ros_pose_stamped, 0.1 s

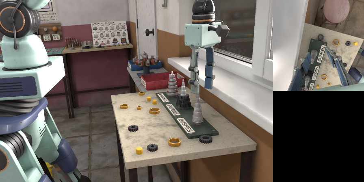R 577 -65 971, 0 1 -100, -78 -63 0, 55. Base. Camera 386 -831 1206, -1 95 -30, 100 -1 -6
pose: {position: {x: 0.5767, y: -0.0648, z: 0.9706}, orientation: {x: -0.902, y: 0.432, z: 0.003, w: 0.003}}
gripper: {position: 0.0549}
base: {forward: 0.0000, left: 0.0000, turn_left: 0.000}

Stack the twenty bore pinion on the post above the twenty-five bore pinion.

pose: {position: {x: 0.5801, y: -0.0964, z: 0.9426}, orientation: {x: -0.865, y: 0.501, z: -0.001, w: 0.001}}
base: {forward: -0.0002, left: -0.0002, turn_left: 0.000}
